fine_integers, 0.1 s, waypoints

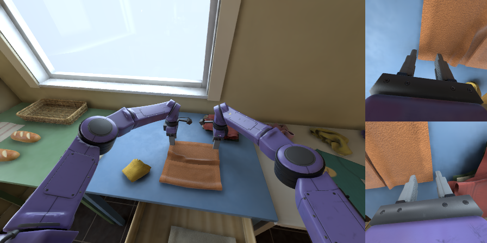R 640 -95 864, -6 0 -100, 100 2 -6, 44. L 632 143 862, -5 0 -100, -100 -3 5, 44. Base. Head 9 41. Camera 134 13 1453, 74 11 -66, 15 -99 0
64045,-9463,86352,-21678,-22163,620,4357,63238,14261,86222,22229,-21654,-565,4392,0,0,0,1505,7211

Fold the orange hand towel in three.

64126,-9481,84479,-21797,-22001,640,4357,63308,14268,84417,22274,-21616,-551,4392,1,0,9,1419,7204
